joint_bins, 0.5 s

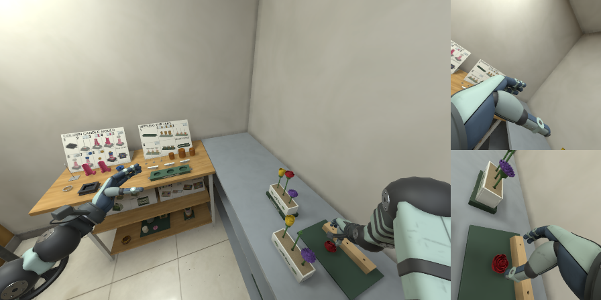R joints 120 13 -27 100 -18 22 -2, 532 -416 138, 6 -3 -100, 95 -29 7, 70, tips 13 -2 104, 20 80 105, 5 81 105, -8 34 55. L joints 142 119 48 135 10 7 -16, 456 304 460, 56 -82 9, -81 -57 -14, 81, tips 13 10 103, 18 -89 104, 3 -89 105, -11 -90 102. Torso joints 834. Base. Camera 143 9 770, 84 8 -53, 10 -100 0

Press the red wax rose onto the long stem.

106 136 134 104 130 115 134 218 128 128 128 128 128 128 128 128 128 128 128 128 128 128 128 128 128 128 128 255 128 128 128 128 128 128 128 128 128 128 128 128 128 128 128 128
